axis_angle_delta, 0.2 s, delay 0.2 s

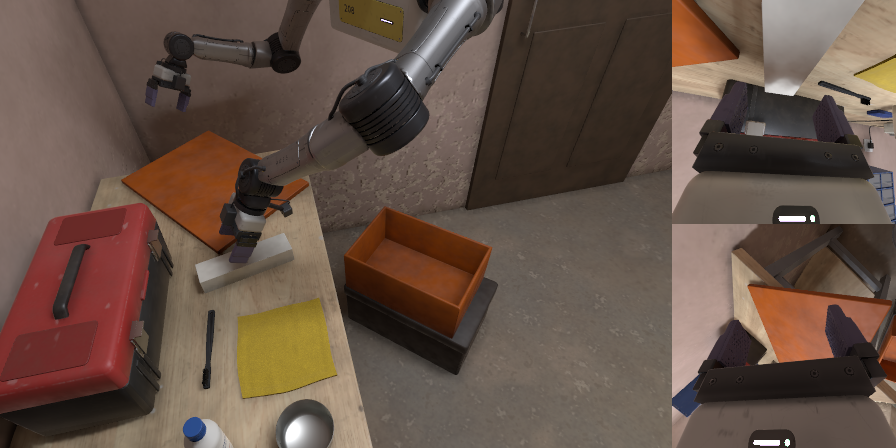R 454 -510 1026, 57 7 -82, -81 -13 -57, 94. L 583 87 971, 51 -15 -85, 28 96 0, 82. Base. Camera 777 727 1629, -42 -57 -71, -76 65 -6

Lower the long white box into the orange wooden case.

right position: 0.0 0.0 0.0
left position: -0.4 0.0 -4.7; rotation: -0.76 -0.46 0.46 0.2
base: 0.0 0.0 0.0
